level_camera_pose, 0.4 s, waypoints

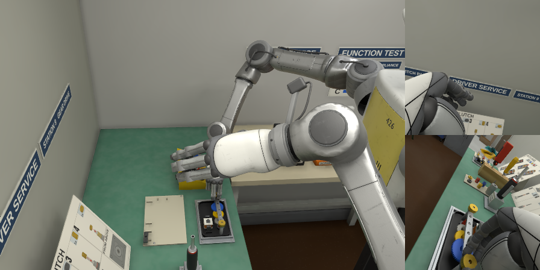R 88 903 935, 0 100 -3, -14 -3 -99, 16, tips 16 35 134, 26 67 135, 7 67 135, -11 47 60. L 26 381 496, -32 67 67, 91 3 41, 104, tips 9 10 133, 25 -112 135, 7 -113 135, -11 -113 131. Camera 1776, 2 56 83, 100 -4 0
R522726484500600497486497401016t500500500i500500500m500500500r500500500 L507595374468567567591503541104t500500500i500500500m500500500r500500500

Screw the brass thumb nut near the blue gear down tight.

R522726483497600498416496446001t500514496i498492497m500494498 L506595374467567567591503541104
